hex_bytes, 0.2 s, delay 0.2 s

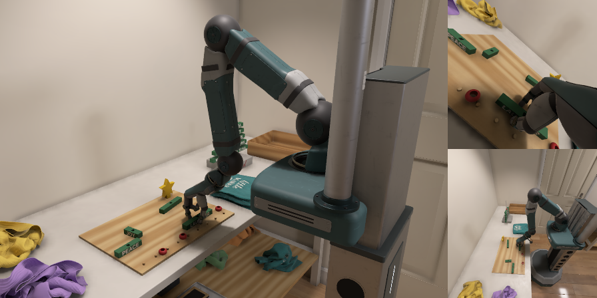R -93 597 1036, -5 100 -7, -81 0 58, 14, tips 15 26 124, 16 67 125, 6 43 74. Base. Camera 1371, 0 33 94, 100 0 0

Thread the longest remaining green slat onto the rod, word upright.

800800800800800800EF08018168008017F0801800800800800800800
